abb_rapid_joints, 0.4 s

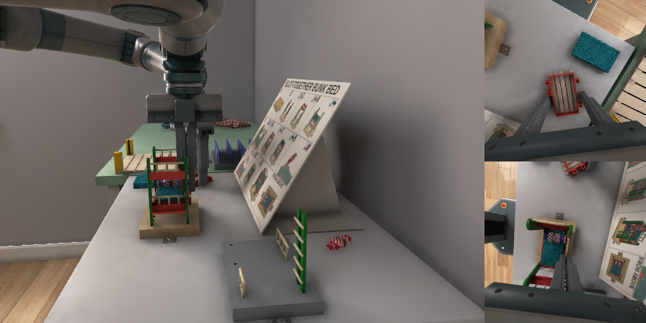R joints 88 16 -97 108 -94 84 2, 514 11 880, 0 0 -100, 100 0 0, 3. L joints 82 54 -100 116 78 -77 98, 523 290 816, 0 0 -100, -57 82 0, 76. Torso joints 686. Base. Camera 527 -668 1085, 13 96 -23, 99 -13 0
T_ROB_R: MoveAbsJ [87.7,15.8,-96.7,107.6,-94.4,83.7,2.1], vmax, fine, tool0;
T_ROB_R: g_MoveTo 3.1;
T_ROB_L: MoveAbsJ [82.2,53.9,-100.2,115.9,78.1,-77.4,98.4], vmax, fine, tool0;
T_ROB_L: g_MoveTo 75.7;
Set_torso [686.3];
Set_base [0.0,0.0,0.0];

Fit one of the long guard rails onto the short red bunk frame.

T_ROB_R: MoveAbsJ [87.7,16.0,-96.7,107.9,-94.8,83.4,2.2], vmax, fine, tool0;
T_ROB_R: g_MoveTo 13.2;
T_ROB_L: MoveAbsJ [82.1,53.9,-100.2,115.9,78.1,-77.3,98.4], vmax, fine, tool0;
T_ROB_L: g_MoveTo 70.7;
Set_base [0.1,0.0,0.0];
